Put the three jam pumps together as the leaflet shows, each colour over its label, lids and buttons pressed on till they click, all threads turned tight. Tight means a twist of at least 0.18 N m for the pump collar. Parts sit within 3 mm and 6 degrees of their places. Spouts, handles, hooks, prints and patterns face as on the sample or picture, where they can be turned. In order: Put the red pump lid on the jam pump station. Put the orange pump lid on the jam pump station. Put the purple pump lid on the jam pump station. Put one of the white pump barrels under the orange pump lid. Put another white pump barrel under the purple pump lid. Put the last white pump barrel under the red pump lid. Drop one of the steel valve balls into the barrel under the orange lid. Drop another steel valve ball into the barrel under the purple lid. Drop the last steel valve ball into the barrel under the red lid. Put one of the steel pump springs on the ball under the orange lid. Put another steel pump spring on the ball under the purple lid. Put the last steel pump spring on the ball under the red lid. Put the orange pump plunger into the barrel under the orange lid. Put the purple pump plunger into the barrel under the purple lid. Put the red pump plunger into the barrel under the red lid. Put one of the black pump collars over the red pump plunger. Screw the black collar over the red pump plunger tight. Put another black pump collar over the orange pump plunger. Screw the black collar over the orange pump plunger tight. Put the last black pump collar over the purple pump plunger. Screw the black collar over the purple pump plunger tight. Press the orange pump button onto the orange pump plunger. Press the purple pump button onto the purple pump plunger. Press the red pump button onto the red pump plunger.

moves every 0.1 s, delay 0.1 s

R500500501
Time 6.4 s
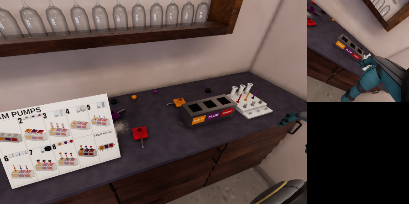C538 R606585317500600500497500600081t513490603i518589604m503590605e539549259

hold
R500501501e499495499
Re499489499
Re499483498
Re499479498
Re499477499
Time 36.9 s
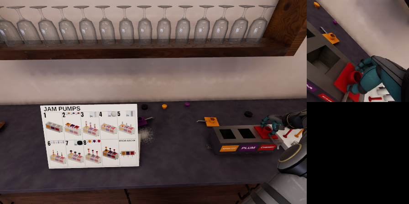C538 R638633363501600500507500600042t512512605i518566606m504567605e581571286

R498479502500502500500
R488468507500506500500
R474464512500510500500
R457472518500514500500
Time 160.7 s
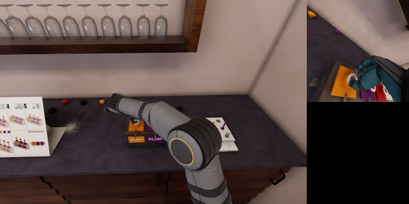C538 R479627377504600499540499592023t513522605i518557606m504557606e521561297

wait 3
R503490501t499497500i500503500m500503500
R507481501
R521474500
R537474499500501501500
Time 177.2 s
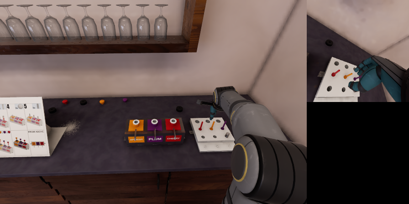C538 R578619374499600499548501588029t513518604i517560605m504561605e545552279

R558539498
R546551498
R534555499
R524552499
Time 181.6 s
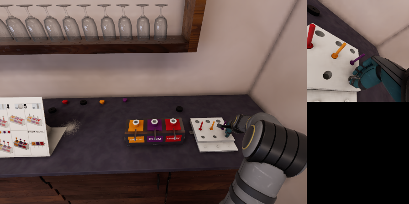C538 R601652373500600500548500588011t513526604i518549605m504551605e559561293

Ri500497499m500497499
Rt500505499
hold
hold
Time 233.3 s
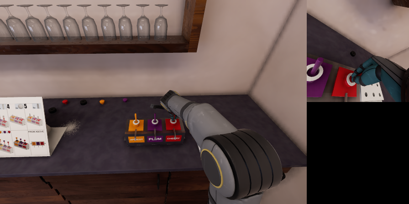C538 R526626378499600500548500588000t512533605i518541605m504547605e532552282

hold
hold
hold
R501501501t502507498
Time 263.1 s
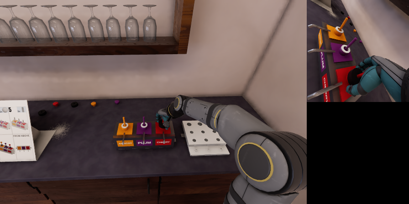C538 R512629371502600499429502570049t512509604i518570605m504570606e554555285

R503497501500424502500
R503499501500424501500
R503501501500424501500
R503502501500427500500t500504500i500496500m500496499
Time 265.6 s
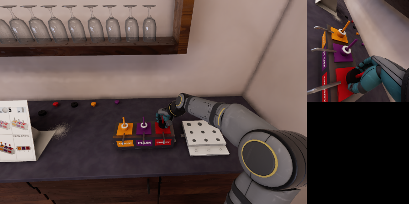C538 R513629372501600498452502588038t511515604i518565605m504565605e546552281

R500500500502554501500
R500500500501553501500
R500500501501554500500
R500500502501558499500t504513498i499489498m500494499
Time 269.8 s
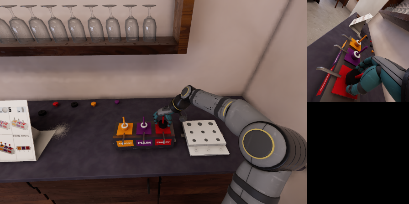C538 R513628371501600501401500514049t513509605i518570605m503571605e561566300

R503502500499432500500t500505500i500495500m500495500
R503502500499442500500
R502501499499460500500t500505500i500495500m500495500
Rt500504500i500499500m500495500
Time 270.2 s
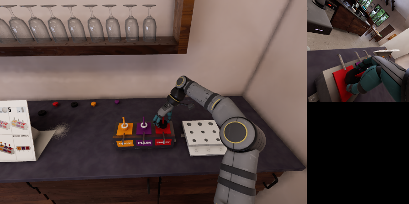C538 R513629371499600500416500445042t513512605i518567605m503567605e556580315

R501500499500490499500t500499500m500498500
R501500500500497499500t500504500i500497500
R501500500500508499500t500510498i500494499m501498499
R500500500500521500500t500515498i500491499m501496499
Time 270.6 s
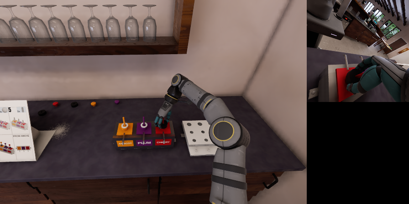C538 R513629371500600500424500435040t513513605i518565605m503565605e555581316

R500500500500540500500
R499499499500556500500t501514498i499490499m500494499
R499499499500567500500
R499500500500573501500
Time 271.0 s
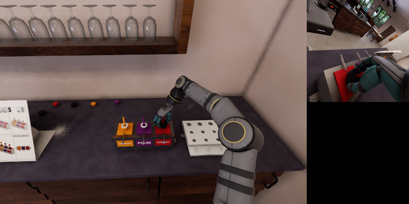C538 R513629371501600500404501471038t513514605i518564606m504565605e561571306

R499500500500575501500
R500500501500575500500
R500501501500573500500
R501501501500571500500
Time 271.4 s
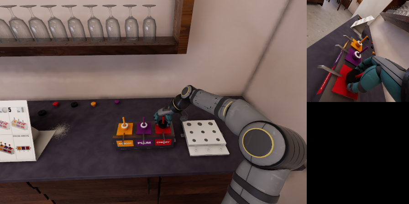C538 R512629371501600499413501549038t512514605i518563606m503564605e554556288

R501501501501566500500
R501501501501559500500
R501500501501553500500
R500500501501550500500
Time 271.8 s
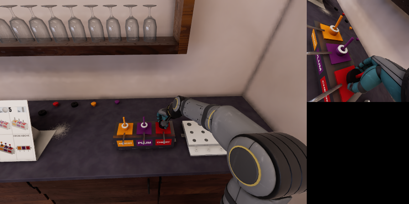C538 R513629372500600499465501594038t513515605i518564606m503565605e541551278

R500500501501551500500
R501500501501553499500e484502508
R501500502501557499500
R502500502501564498500
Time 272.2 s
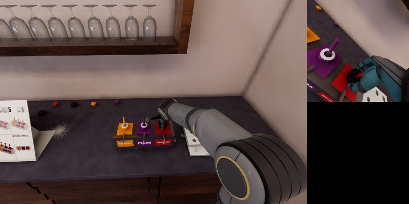C538 R512629371499600499519501598038t513515605i518565606m503566605e536551279

R502500502501570498500
R502500502500574498500
R502500502500576498500
R502500501500576498500
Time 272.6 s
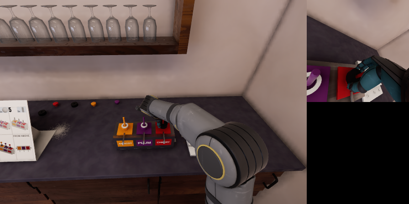C538 R513629372499600500580501559038t513514605i518564606m503565605e529557292

R502501500500570498500t501507499i500496499m500497499
R502501499500560499500t500501500i500501500m500501500
R501500499500544499500t501500500i500502500
Rt501499500i500502500m500502500
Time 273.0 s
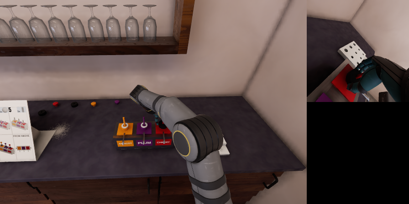C538 R513630372500600501599500490040t513513605i518565606m503566605e523568305

Rt501499500i500503500m500503500
R501500500499504500500t500498500i500503500m500503500
Rt500495500i500505500m500504500
Rt500496500i500503500m500502500
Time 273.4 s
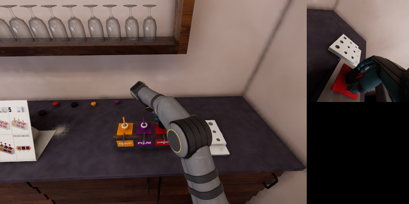C538 R513630372500600500597500474044t513511605i518568606m503569605e522570307

hold
hold
hold
R501500500501487500500
R501500500501473500500
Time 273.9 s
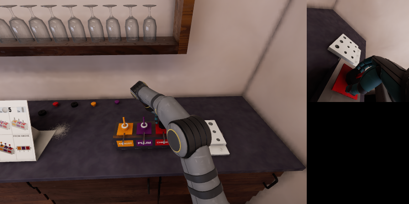C538 R513630372500600500597500476050t513508605i518571606m503570605e522570307

R500499500500454500500t499500500
R500499499500440500500
R499499499500431500500
R499499498500427500500
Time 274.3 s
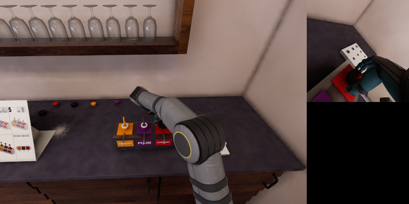C538 R513630372500600500595500531050t512508605i518571606m503570605e526560296

R499499498500425500500
R500500498500426500500
R500500498500431500500
R500500498500437500500
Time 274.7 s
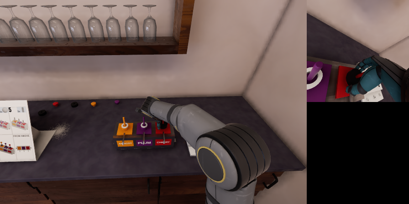C538 R513630372500600499544501590050t512508605i518571606m503570605e533552282

R500499499500443501500
R501498500501448501500
R502498502502451501500
R502498502502453500500e516502506
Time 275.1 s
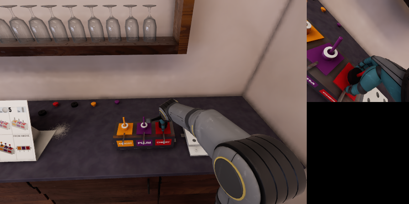C538 R512630371500600498487502599050t512508605i518571606m503570605e537551277

R502499502501450500500
R501498502501446500500
R501498502501439501500
R500497501501433502500
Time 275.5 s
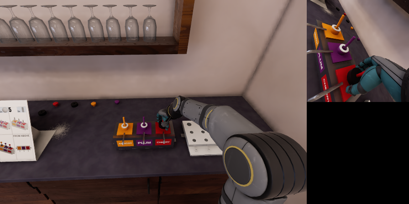C538 R513630371502600499437502577050t512508605i518571606m503570605e544553282

R501498501501428502500
R502499500501426502500
R503500501500425501500
R503500501500424501500
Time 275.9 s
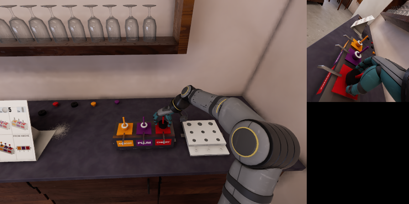C538 R512629371500600501400500510050t512508605i518571606m503570605e555562298

R503501501500429500500t500503500i499496500m500495500
R503501500499439500500
R503501500499455500500t500503500i500496500m500495500
R502500499499473499500t500504500i500495500m500495500
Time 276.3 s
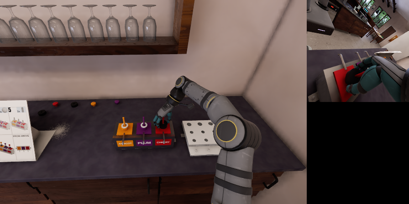C538 R513629371500600500418500443044t512510605i518567606m503566605e553576313

Rt500504500i500495500m500495500
Rt500504500i500500499m501500500
R502500500500504500500t500502499i500498499m501499499
R501500500500517500500t501507499i500495499m501497499
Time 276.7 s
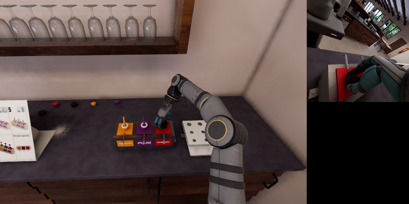C538 R513630371500600500424500435041t512512605i518566605m503565605e551579315

R501500499500534500500t502512498i500490499m500494499
R500499499500552500500t502513498i500489499
R500499499500565500500t502514498m500494499
R500499499500572500500
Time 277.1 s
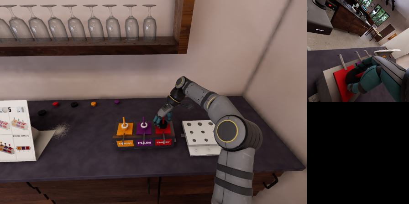C538 R513630371500600500404500474038t512513604i518564605m503564605e556570306

R500500499500576500500
R500500500500577500500
R501500500500576500500
R501500500500573500500
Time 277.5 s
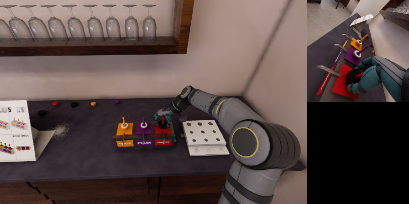C538 R512630371501600499414501551038t511513605i518563605m503564605e550556289

R501501500501569500500t504515498
R501500499501561500500
R501500499502554501500
R500500499501549501500
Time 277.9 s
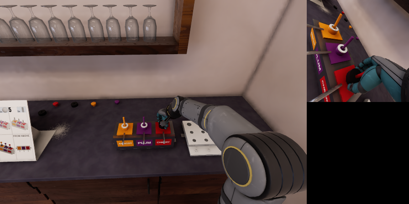C538 R513630372501600499466502594038t512514605i518565606m503564605e540551279

R500500500501548501500
R500500500501550500500e484501502
R500500501502554500500t503512498i499489498m500493499
R500500501502561499500
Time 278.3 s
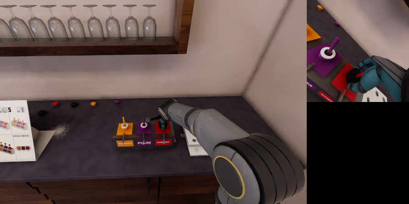C538 R513630372500600498517502599038t512514605i518565606m503565605e535551278

R500500501502568499500
R501500502501573499500
R501500501501575499500
R501500501501576499500
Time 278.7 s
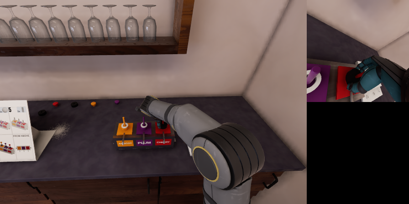C538 R513630372500600499579501561038t513513605i518564605m503564605e528556289

R501500500501575499500t502511498i499492499m500496499
R501500500501567499500t501505500i500497500m500499500
R500500500500556500500t501500500i500501500m500501500
R500500500500538500500t500499500i500501500m500501500
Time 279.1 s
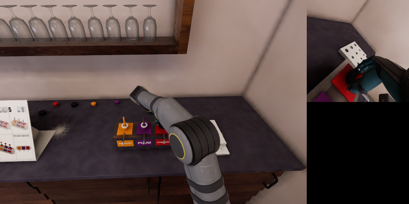C538 R513630372500600500600500492040t512512605i518565606m503564606e521566303

R500500500t501499500i500502500m500502500
Rt501498500i500502500m500502500
Rt501495500i500505500m500505500
Rt500497500
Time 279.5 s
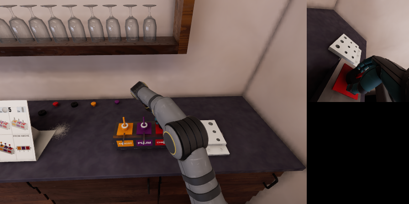C538 R513630372500600500597500474045t513510605i518568606m503567606e519570306

Ri500502500m501503500
hold
hold
R501499500500488500500
R501499500500474500500
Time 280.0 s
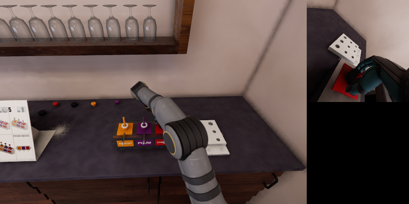C538 R513630372500600500597500476049t513508605i518570606m504570606e520569306

R500499500500455500500
R500499500500441500500
R500499499500431500500
R499499499500427500500
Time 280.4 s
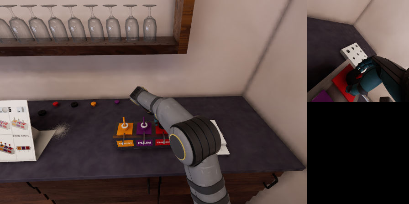C538 R513630372500600500595500530049t513508605i518570606m504570606e524560296

R500500498500425500500
R499500498500426500500
R500500498500431500500
R500500498501437501500
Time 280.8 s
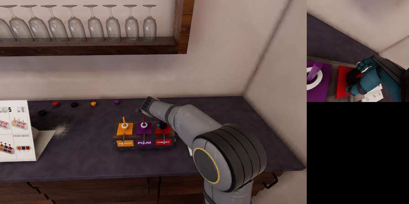C538 R513630372500600499545501589049t513508605i518570606m504570606e532552282

R500499499501443501500
R501498500501448501500
R502498501501452500500
R502498502501454500500
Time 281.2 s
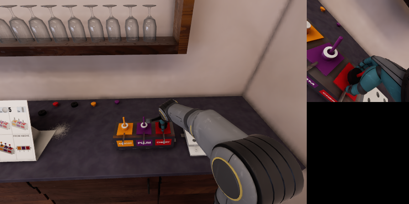C538 R512630371500600498488502599050t513508605i518570606m504571606e536551277

R502499502501452500500
R501499502501448501500e520506520
R500499502501442502500
R500498501501435502500
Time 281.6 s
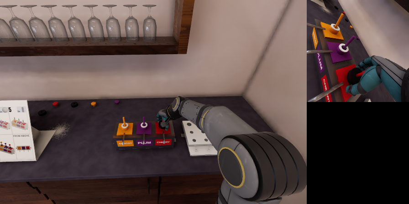C538 R513631371502600498439502579050t513508605i518570606m504571606e541552282

R500497501501430502500
R501498501501427502500
R503499501501425501500
R504500500500425501500
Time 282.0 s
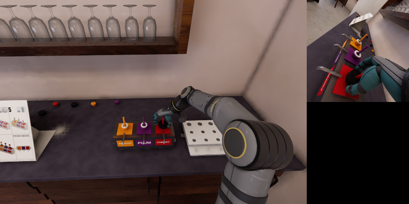C538 R513630371501600500401501515050t513508605i518570606m504571606e550560297

R503501500500429501500t500504500i500496500m500495500
R503501500499439500500t500505500i500495500
R502501500499453500500i500495500m500494500
R502500500499471500500t500504500i500495500m500494500
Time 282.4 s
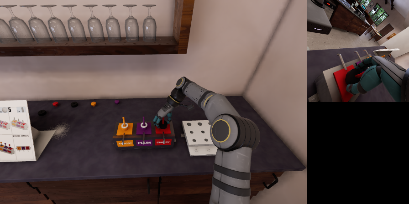C538 R513630371500600500415500447042t513512605i518566606m504566606e550573312

Rt500504500i500500499m500494500
Rt500508499i500495499m500497499
R501500500500503500500t501518497i499488498m500494498
R501500500500516500500t501527492i499482496m500491496
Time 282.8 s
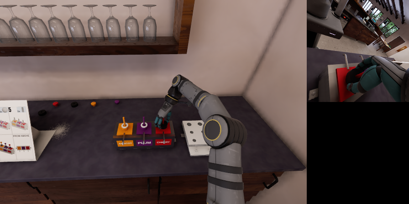C538 R513630371500600500422500437038t513514605i518564605m503565606e549576314

R500499499500531500500t501526493m500490497
R500499500500549499500t502527492i499481496m501488497
R499499500500561500500m501488497
R499500500500569500500
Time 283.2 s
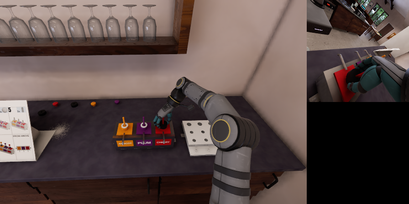C538 R513630371500600500403500475037t513514605i518563605m503564605e551567306

R500500500500573500500
R500500500500574500500
R501500500500573500500
R501501500501570500500
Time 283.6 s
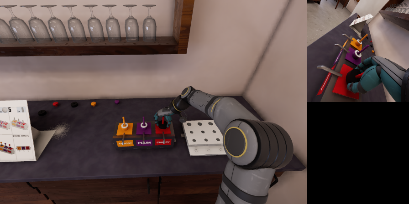C538 R512630371500600499414500551036t513514604i518563605m503563605e547555289

R501501500500566499500
R501501500501559499500
R501501500501552500500e477494480
R501501500501547500500
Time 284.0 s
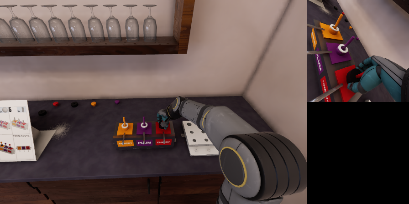C538 R513630371501600499465501594036t513515604i518564606m503564605e538551278

R500501500500546500500
R501501501500548500500
R501501501500550499500
R501501501501548498500
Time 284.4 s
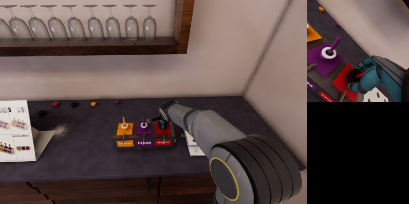C538 R512631372498600499515501599036t513515604i518564606m503565605e534551277

R501501501501546498500
R501501501500542498500
R501501501500539498500
R501501500499537498500e480511519
